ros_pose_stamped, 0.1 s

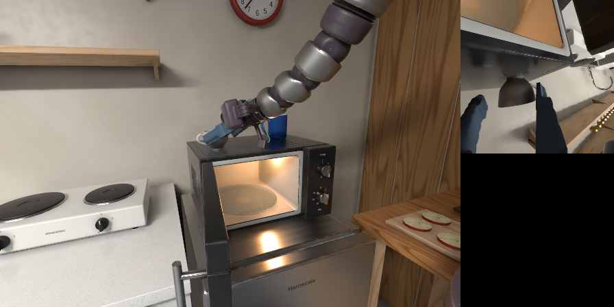R 404 591 1164, 9 89 -45, -99 10 0, 116. Camera -154 223 1274, 86 45 -23, 45 -89 -4
pose: {position: {x: 0.4042, y: 0.5908, z: 1.1640}, orientation: {x: -0.571, y: 0.632, z: 0.351, w: 0.389}}
gripper: {position: 0.1160}

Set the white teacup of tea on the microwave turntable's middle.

pose: {position: {x: 0.4087, y: 0.5980, z: 1.1632}, orientation: {x: -0.568, y: 0.633, z: 0.349, w: 0.393}}
